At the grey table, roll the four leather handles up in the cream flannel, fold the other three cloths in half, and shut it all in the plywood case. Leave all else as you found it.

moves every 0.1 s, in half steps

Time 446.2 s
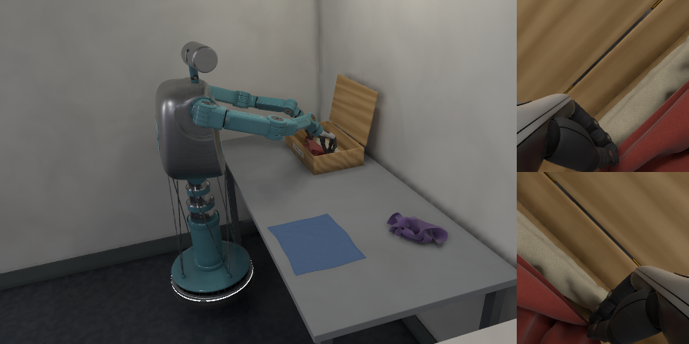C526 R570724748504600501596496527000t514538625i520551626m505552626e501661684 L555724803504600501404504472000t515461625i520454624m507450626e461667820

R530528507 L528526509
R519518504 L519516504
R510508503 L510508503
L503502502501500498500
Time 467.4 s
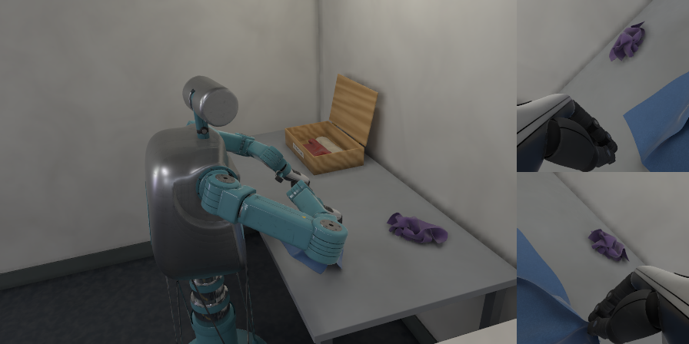C526 R539709546498600499596502527000t516541625i522551626m506548625e525656466 L521709611498600500404498472000t512457624i521450625m504449626e466672669

R502438501 L504438501t503494498i500503499m501503499
R503438502 L504438501t502498499i500501500m500501500
R508440503 L508438503
R512440507e510464507 L511440506t502499499i500500499
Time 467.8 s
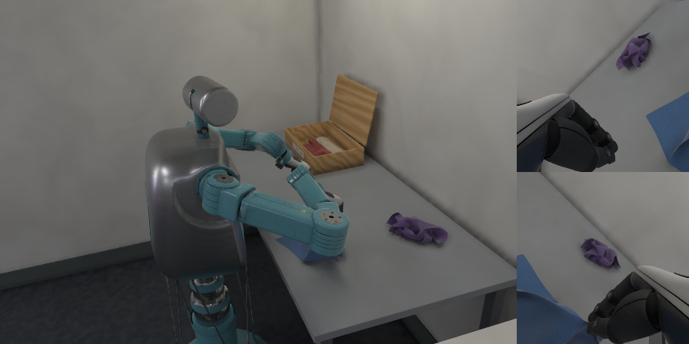C526 R540696546498600499596502527000t516541625i522551626m506548625e527650466 L522695611498600500404498472000t513457624i522450626m504449626e470667669

R516442509e511462508 L517442508501500498500
R519442512500500497500 L522444511t502498499e518462503
R526446515 L526448515t502497499i500501500m500502499e514448511
R531450518 L531450518i500501500e512448511
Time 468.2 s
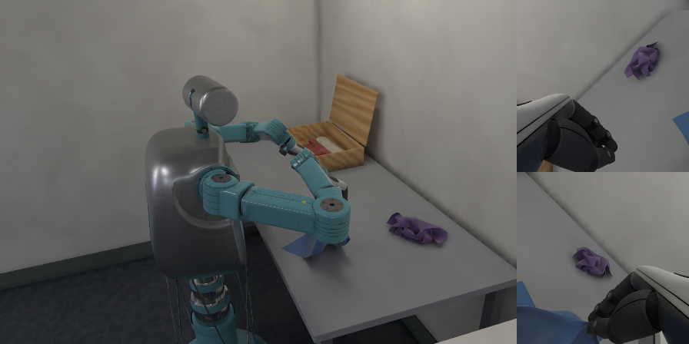C526 R545684549500600499596501527000t516541625i522551626m506548625e529643469 L527684614498600500404499472000t513457623i522450625m503449626e474658670

R539460522 L538460523e507464508
R544468525 L542468524498500499500e505478504
R536478522 L536478522
R524486515501500498500 L525486516
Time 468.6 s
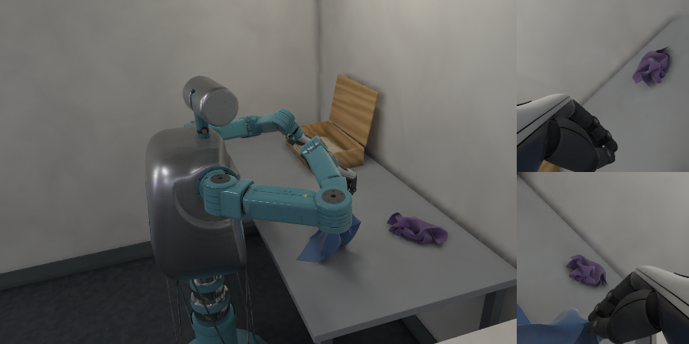C526 R553678554499600499596501527000t516541625i522551626m506548625e531639474 L535678618499600500404499472000t513457623i522450625m503449626e475653671

R512494507 L512494507501500498500t501498499
hold
hold
hold
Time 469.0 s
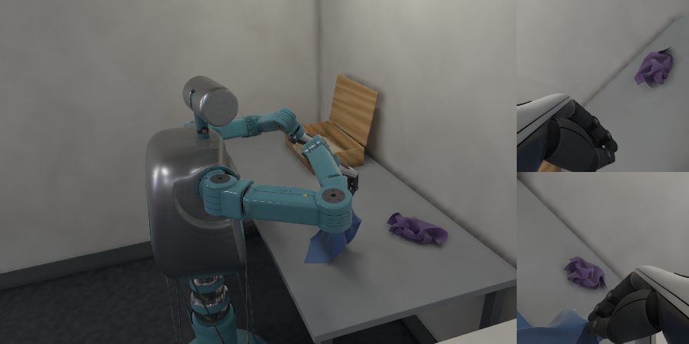C526 R554677554500600500596500527000t516541625i522551626m506548625e532639474 L536677619499600500404499472000t513457623i522450625m503449626e475652671

hold
hold
hold
hold
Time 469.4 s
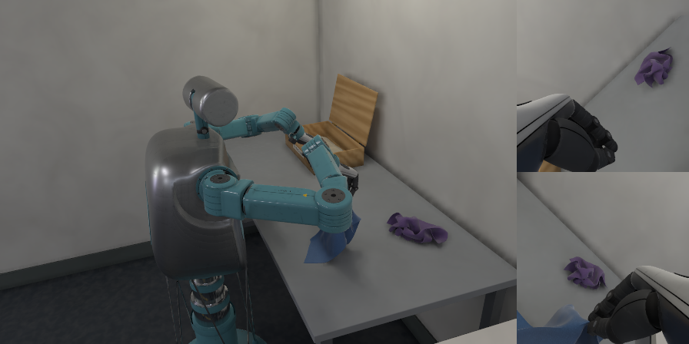C526 R554677554500600500596500527000t516541625i522551626m506548625e532639474 L536677619499600500404499472000t513457623i522450625m503449626e475652671

hold
Li501500500
hold
hold
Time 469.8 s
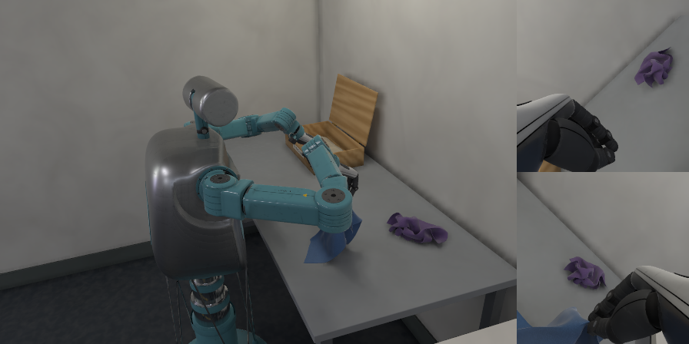C526 R554677554500600500596500527000t516541625i522551626m506548625e532639474 L536677619499600500404499472000t513457623i523450625m503449626e475652671

hold
hold
Li499500500
hold
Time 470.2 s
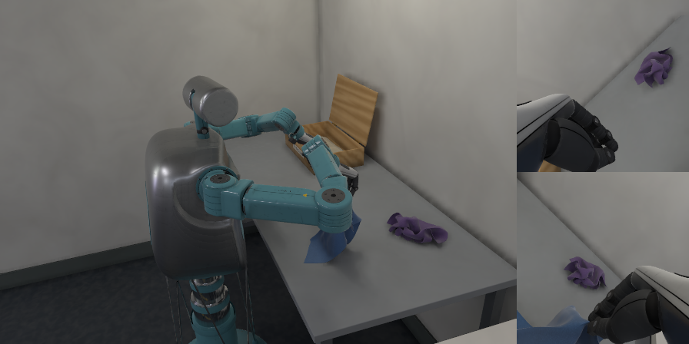C526 R554677554500600500596500527000t516541625i522551626m506548625e532639474 L536677619499600500404499472000t513457623i523450625m503449626e475652671

hold
Li500501500
hold
hold
hold
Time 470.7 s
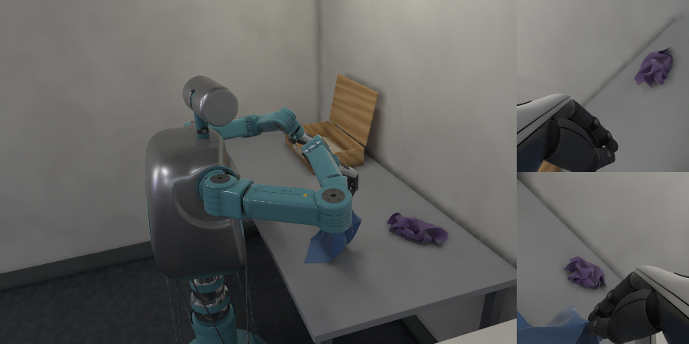C526 R554677554500600500596500527000t516541625i522551626m506548625e532639474 L536677619499600500404499472000t513457623i523450625m503449626e475652671

hold
R497510488 L497506490
R496518475 L496512479t501505501i500494501m500494500
R497528460 L494516468499500502500t501518502i501483502m499483501
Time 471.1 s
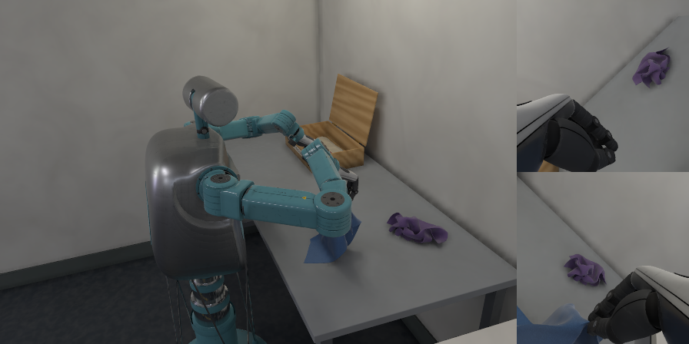C526 R553680551500600500596500528000t516541625i522551626m506548625e531640472 L535679616499600500404499472000t513459624i523447626m503447625e476653670

R496532455 L492520464t501524501i500476501m500481501
R495536454 L492524461t500520500i500480500m501484500
R495538454 L492526461t500511499i499489499m501490499
R496540455 L492528461i499496499
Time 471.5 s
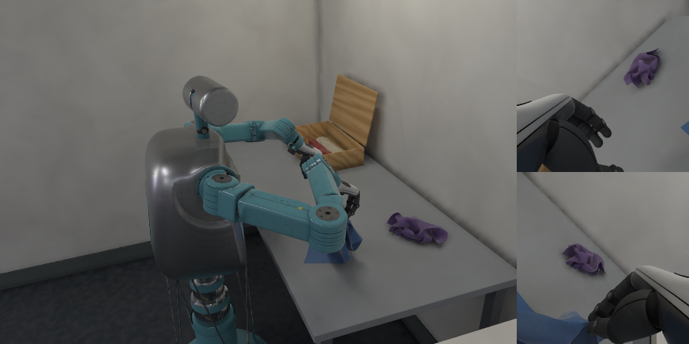C526 R552688541500600500596500527000t516541625i522551626m506548625e526644462 L533684608499600499404499472040t514481624i522425626m504427625e480656665

R495542456 L492530461t501501500
R494542458 L492532461
R494544458 L489532462t501499501i499501500
R494544461 L489534462t501499500
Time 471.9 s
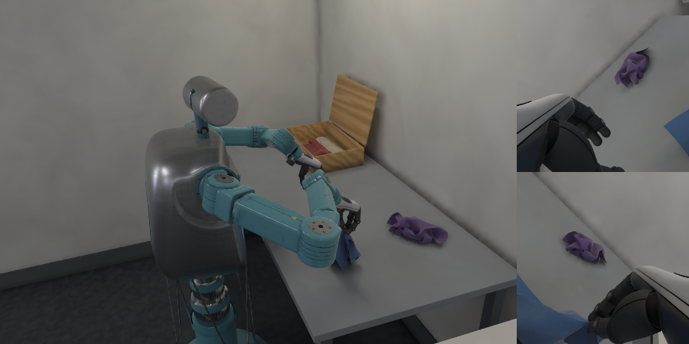C526 R551697532500600500596500528000t516541625i522551626m506548625e519647453 L531691600499600500404499472041t515481624i521425626m504426625e483661660

R494544461 L489534462e512518474
R493546462 L490536463e512514474
R492548464 L490536460
R491550468 L490538460
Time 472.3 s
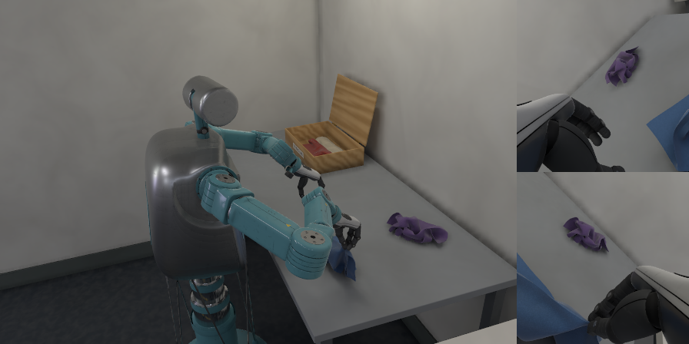C526 R550707524500600500596500528000t516541625i522551626m506548625e513650446 L529698591499600500404498472040t515481624i521426626m504426625e485664654

R492552471 L490540460
R492552471 L490540460
R490550473 L492538461
R494538478 L493530470
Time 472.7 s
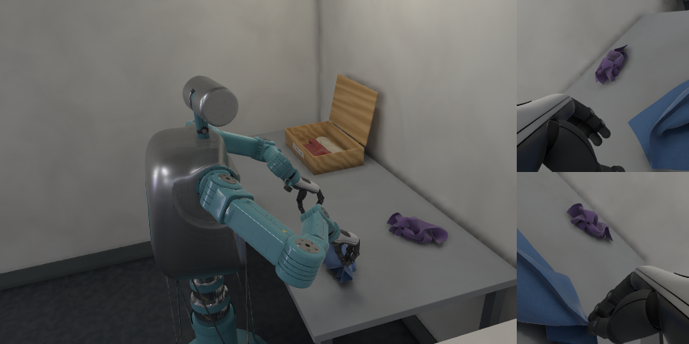C526 R548717518500600500596500528000t516541625i522551626m506548625e508652442 L527707583498600500404498472040t515481624i521426626m504426625e487670647

R496526485 L496520479
R498514493 L497510490
L500504497
hold
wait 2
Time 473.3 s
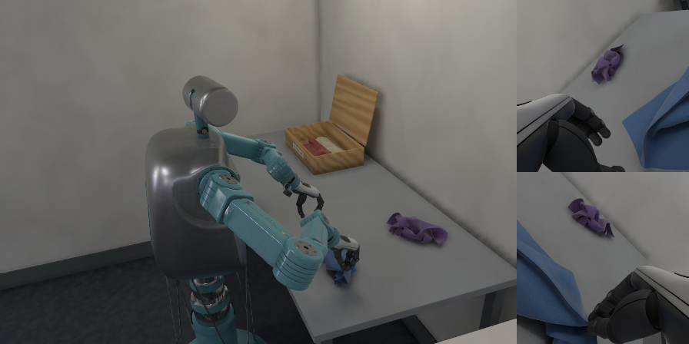C526 R548720517500600500596500527000t516541625i522551626m506548625e506653441 L527708581499600499404499472040t515481624i521426626m504426625e487672645

hold
hold
hold
R502498501
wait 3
L497510488499498504500
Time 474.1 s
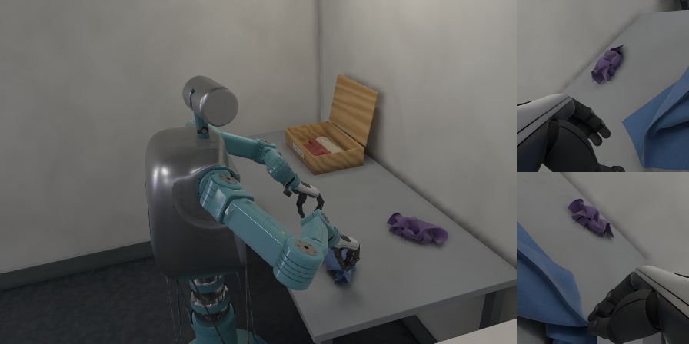C526 R548720517500600500596500527000t516541625i522551626m506548625e506653441 L527708581499600499404499472040t515481624i521426626m504426625e487672645

L493520472498494506500
L490530457497492508500
L487536450497492510500
L487540448496490512500e506520449
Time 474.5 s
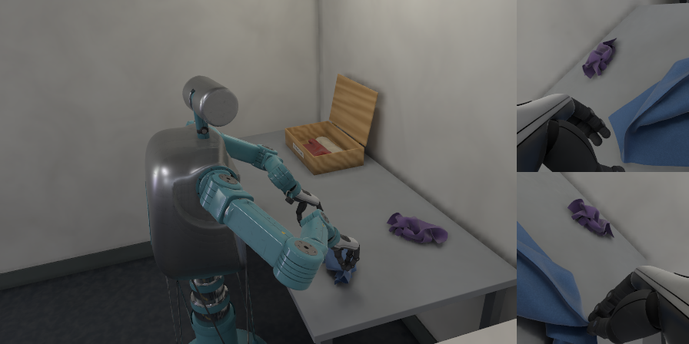C526 R548720517500600500596500527000t516541625i522551626m506548625e506653441 L525714573493600497406492468040t515481624i521426626m504426625e488676637

L487540448496490512500
L488542449494490511500
R499500502 L489546452496492509500
L490552463497494508500
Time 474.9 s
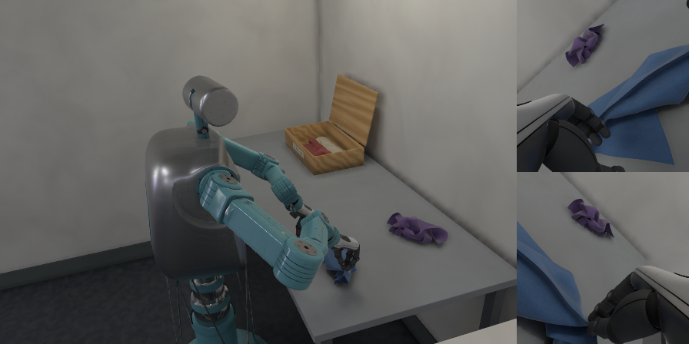C526 R548720517500600500596500527000t516541625i522551626m506548625e506653441 L522723562485599494409483461040t515481624i521426626m504426625e488680626

L492556477496496505500
L497546490
L500532497500500500500
L500516500
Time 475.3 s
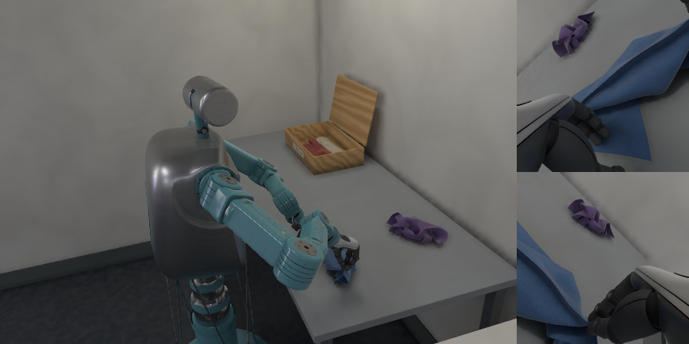C526 R548720517500600500596500527000t516541625i522551626m506548625e506653441 L521733559482598492410481460040t515481624i521426626m504426625e486684623

L500506500
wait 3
L500500500
L500502500
L500504500
L498504499
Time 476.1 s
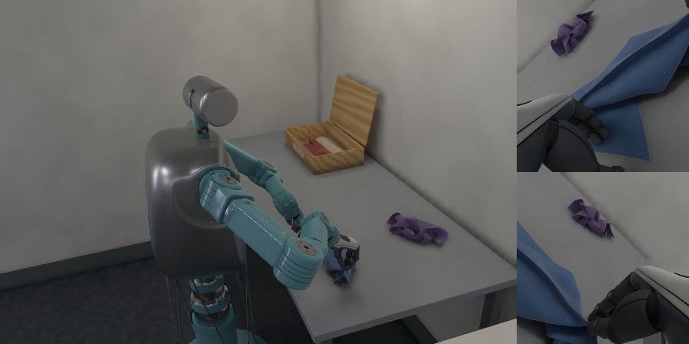C526 R548720517500600500596500527000t516541625i522551626m506548625e506653441 L521734559483598492410481460040t515481624i521426626m504426625e485685623

L498506499
hold
L497504500
hold
Li500498499
hold
L500504500
L499502502i501499500
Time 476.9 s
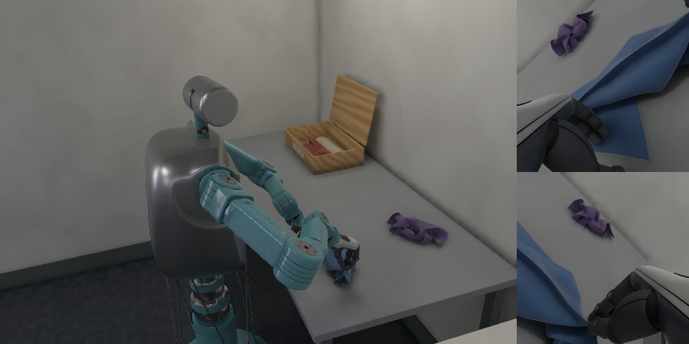C526 R548720517500600500596500527000t516541625i522551626m506548625e506653441 L521734559483598492410481460040t515481624i521426624m504426625e485685623

L490502503500504500500i501499501
L484504505500510500500
L474502508499514502500
L467502510500516503500m501499501
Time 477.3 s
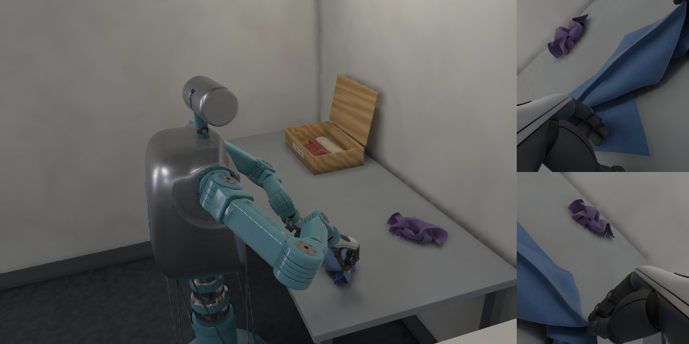C526 R548720517500600500596500527000t516541625i522551626m506548625e506653441 L517734560482598493408481467040t515481624i522425625m504426625e484685625

L466502512500518503500m500499500
L468500513499520502500i499500500
L470500517499520502500
L472500521500518500500
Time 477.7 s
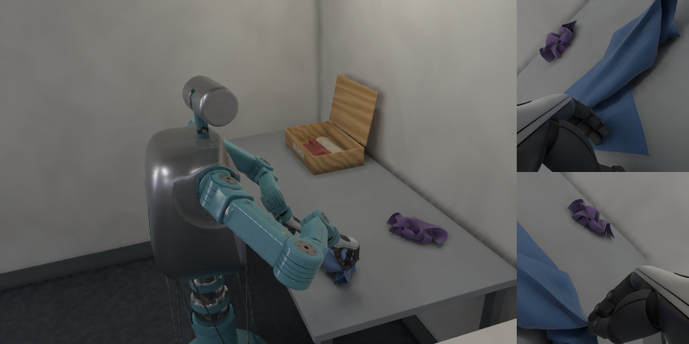C526 R548720517500600500596500527000t516541625i522551626m506548625e506653441 L510734563481598496404481480041t515481624i521425625m504425625e482686632

L473502522502518501500
L473502522502518501500
L474504525499518502500i500501500
L478504526499516502500
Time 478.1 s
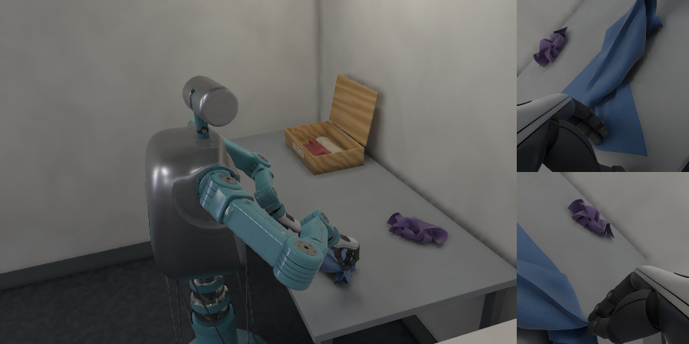C526 R548720517500600500596500527000t516541625i522551626m506548625e506653441 L505734568481598498402481493040t515481624i521426625m504425625e480685640

R500500500 L483504522502512501500m500501500
L489502514502508501500
L494502508
L498502503499502502500
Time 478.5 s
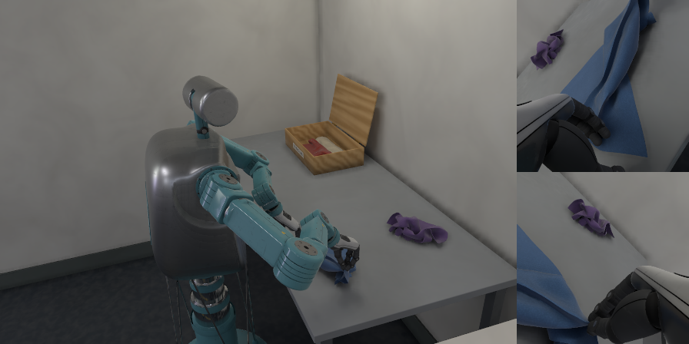C526 R548720517500600500596500527000t516541625i522551626m506548625e506653441 L503734571481598499402481498040t515481624i521426625m504426625e478684644

L500502500i500499501
hold
hold
Re503492500 L502488501501496498500t500499500i500501500
L505472504502492497500t500495500i500504499m500502500
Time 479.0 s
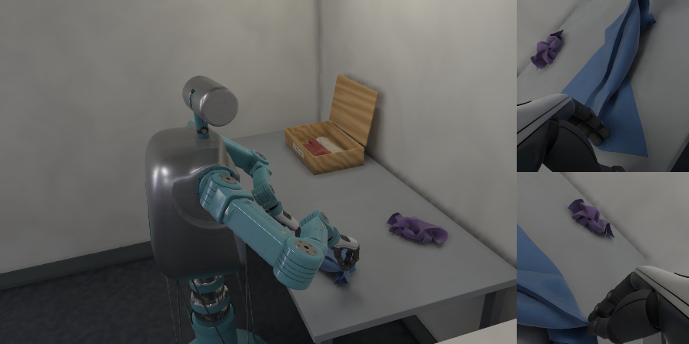C526 R548720517500600500596500527000t516541625i522551626m506548625e507652441 L503733572481598499402481497039t515481624i521426626m504426625e478684644

L518462509502486491500t500499500i500501499
L531460516503482490500t500497500i500504499m500501500
L541460518502482487500t500501500i500499500
L544464518502482487500
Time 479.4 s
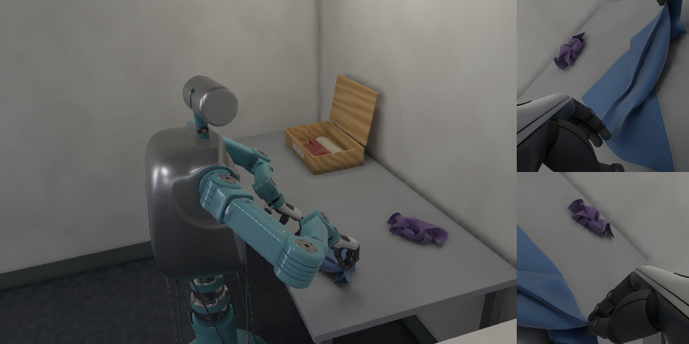C526 R548720517500600500596500527000t516541625i522551626m506548625e507652441 L509725574489599499402489486034t515478624i521430625m504428625e480682644

L546466519503482490500e517482500
L544468518503484490500e517480500
L535476516502486491500
L522484511502490494500
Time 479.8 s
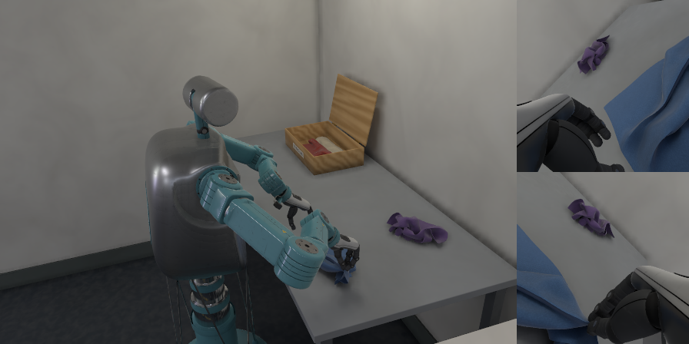C526 R548720517500600500596500527000t516541625i522551626m506548625e507652441 L518719578496600500404496474036t515479624i521428625m504428625e483678644

L511492506501496496500
hold
L500500500
hold
hold
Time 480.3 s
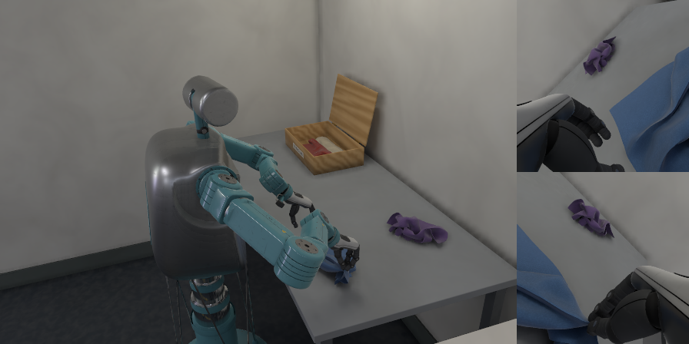C526 R548720517500600500596500527000t516541625i522551626m506548625e507652441 L520717579498600500404498472036t515479624i521428625m504428625e484678644

L505510494
L510520487
L513530482
L516534479
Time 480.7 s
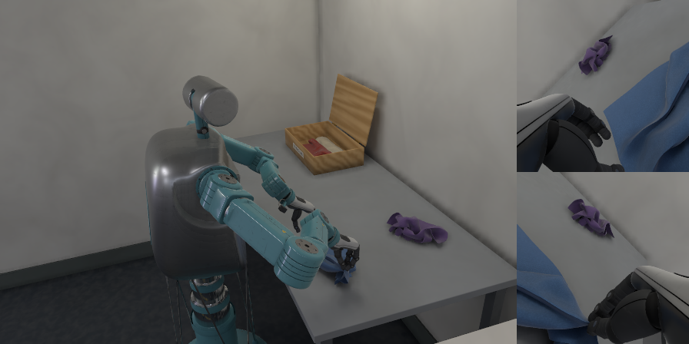C526 R548720517500600500596500527000t516541625i522551626m506548625e507652441 L522722576498600500404498472036t515479624i521428625m504428625e484679641

L517538480
L514540481
L511542486e499510484
L507542490e497510490
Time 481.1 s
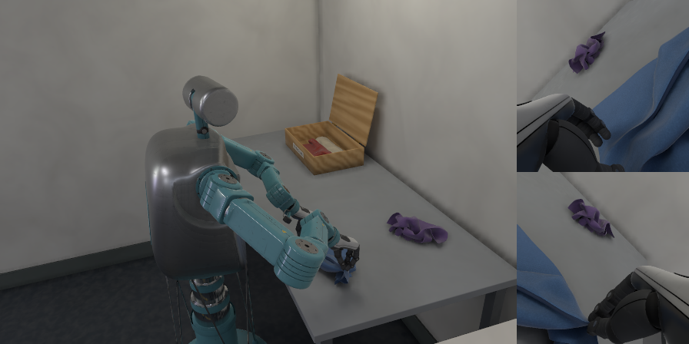C526 R548720517500600500596500527000t516541625i522551626m506548625e507652441 L525731572498600500404498472036t515479624i521428625m504428625e484682637

L504534498e494510495
L500524500e494508498
hold
L500504500
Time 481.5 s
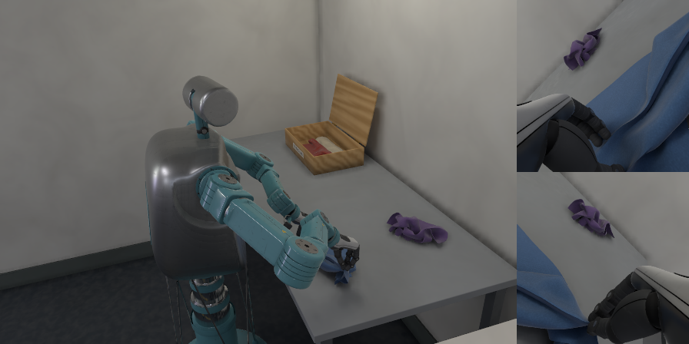C526 R548720517500600500596500527000t516541625i522551626m506548625e507652441 L525735572498600500404498472036t515479624i521428625m504428625e483683636

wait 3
L500502500
L500504500
L500506500
L500508500
Li500498501
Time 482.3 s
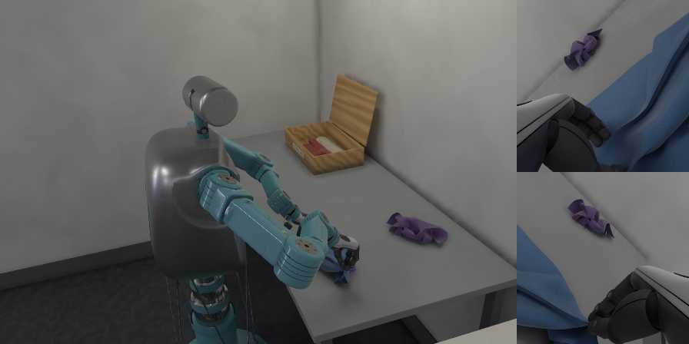C526 R548720517500600500596500527000t516541625i522551626m506548625e507652441 L525735572499600500404499472035t515479624i521429625m504428625e482684636

Lm500499501
hold
Li501497501
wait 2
Lt500496500i500504500m500505500
hold
Lt500496500i500505500m500505500
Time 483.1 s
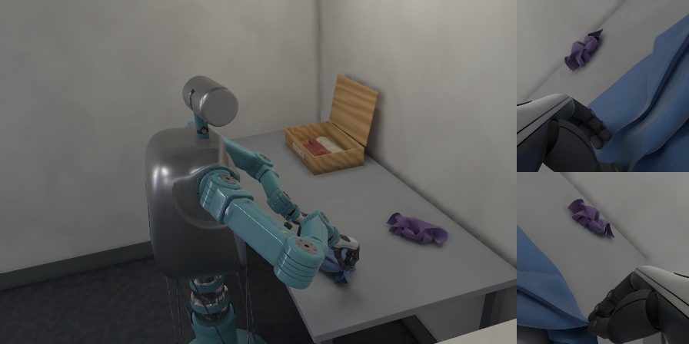C526 R548720517500600500596500527000t516541625i522551626m506548625e507652441 L525735572499600500404499472029t515476624i521432625m504432625e483684636

Lt500496500i500505500m500505500
Li500504500m500505500
Lt500497500i500504500m500505500
Lt500496500i500504500m500505500
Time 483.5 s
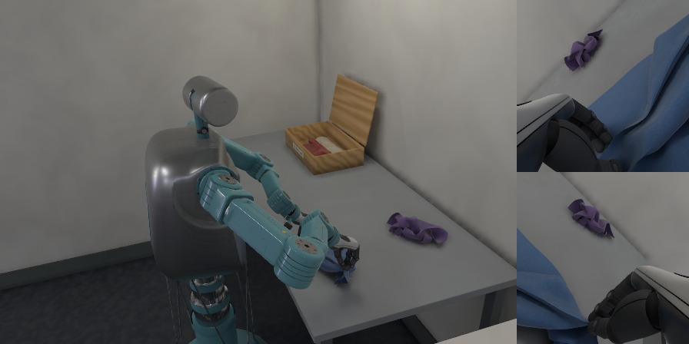C526 R548720517500600500596500527000t516541625i522551626m506548625e507652441 L525735572499600500404499472020t515472624i521437625m504438625e483684636

Li500504500m500504500
Lt500496500i500504500m500504500
Lt500496500i500504500m500504500
Lt500496500i500503500m500504500
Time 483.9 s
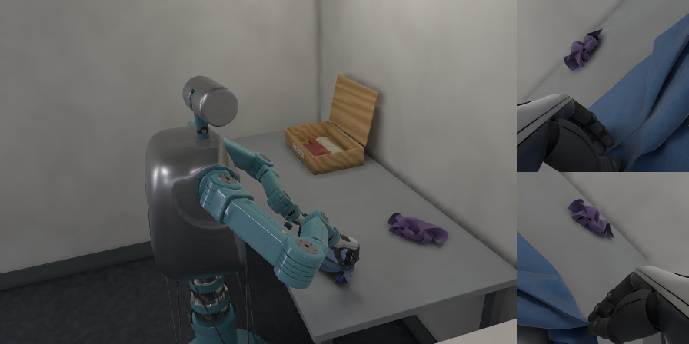C526 R548720517500600500596500527000t516541625i522551626m506548625e507652441 L525735572499600500404499472011t516468624i521442625m504443625e483684636

Lt500496500i500503500m500504500
Lt500495500i500503500m500504500
Lt500495500i500503501m500504501
Lt500495500i500503501m500504501
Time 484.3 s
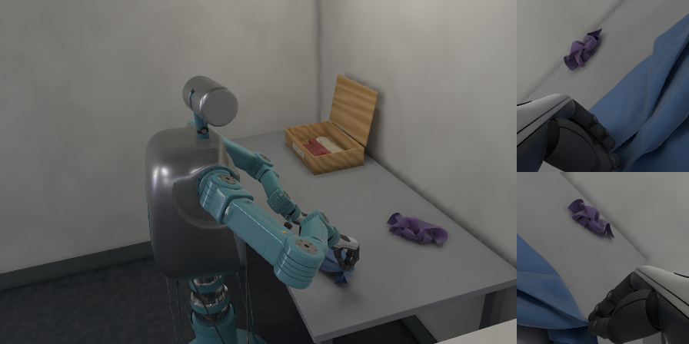C526 R548720517500600500596500527000t516541625i522551626m506548625e507652441 L525735572499600500404498472003t516464625i521445626m504448625e483684636

Lt499494500i500504500m500505500
Lt499494500i500506500m500505500
L496508502t499497499i500506498m500501499
Li500506499
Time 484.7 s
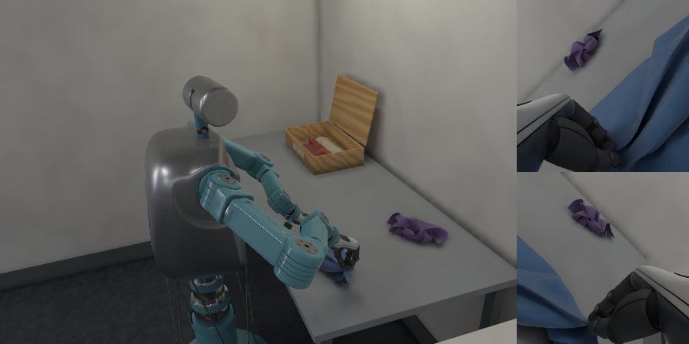C526 R548720517500600500596500527000t516541625i522551626m506548625e507652441 L525735572499600500404498472000t516464626i521449625m504450626e483684636

Lt500489497i500504499m501504498
Lt501478493i499510496m501508497
Lt503468487i498516492m501511495
Lt503467485i498518491m501511494
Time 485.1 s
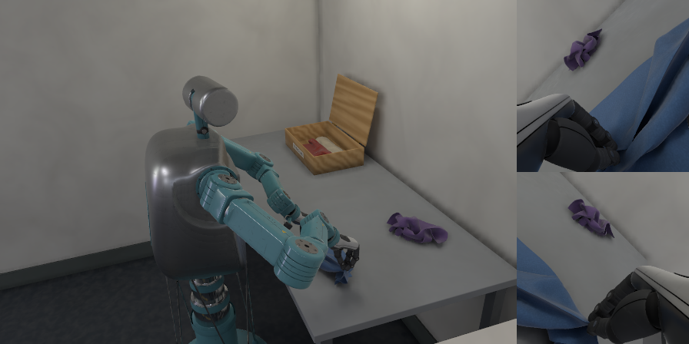C526 R548720517500600500596500527000t516541625i522551626m506548625e507652441 L525735572498600500404498472000t517461625i522449626m505452625e483684636

L499506502t502468485m500511494
hold
L497510500m497509495
hold
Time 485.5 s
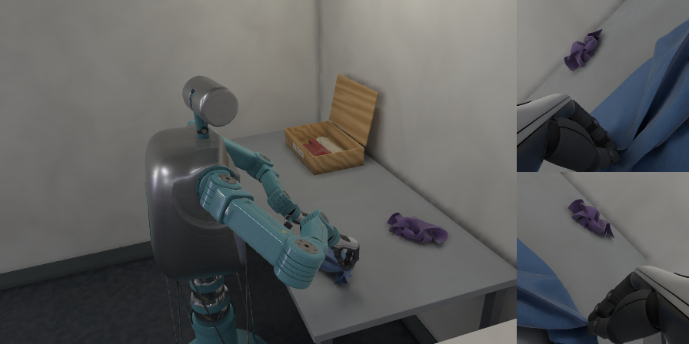C526 R548720517500600500596500527000t516541625i522551626m506548625e507652441 L525735572499600500404499472000t516461625i521449626m507452625e483684636

L496508502
hold
hold
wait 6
L498496503
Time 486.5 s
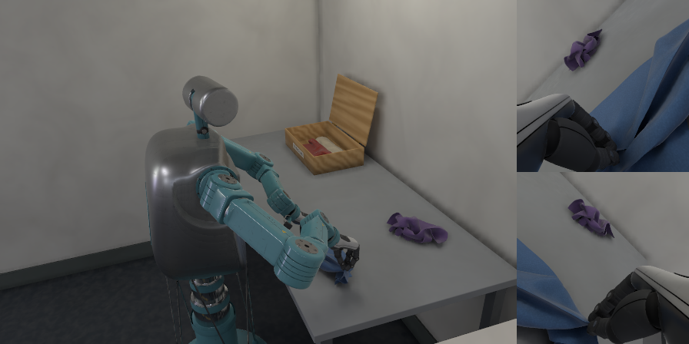C526 R548720517500600500596500527000t516541625i522551626m506548625e507652441 L525735572498600499404498472000t516461625i520449626m506452625e483684636

R500498500500498503500 L498484503
R500494500 L502472504m499509495
R500492500500500503500 L508462506
R499490502 L514458508
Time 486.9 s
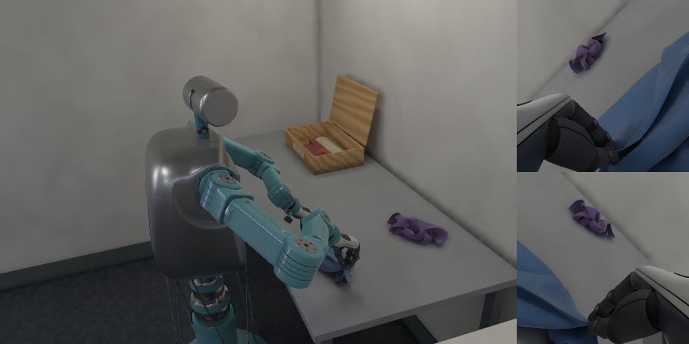C526 R548718517498600500596502528000t516541625i522551626m506548625e507651441 L526728573498600500404498472000t516460625i520449625m506452625e484682637

R499488502 L517458510
R499486502 L516458512
R502486501 L516460512e514474508
R503482502 L514458511502500501500
